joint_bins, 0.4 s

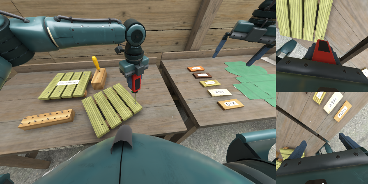R joints 121 72 -98 89 -80 111 -121, 419 -443 317, 1 1 -100, -64 -77 -1, 110. L joints 106 8 -97 88 105 -86 107, 431 -34 213, 2 1 -100, 48 -88 0, 42. Torso joints 336. Base. Camera 106 -9 504, 67 -8 -73, -12 -99 0

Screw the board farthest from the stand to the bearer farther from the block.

128 128 128 128 128 128 128 255 128 128 128 128 128 128 128 74 128 128 128 128
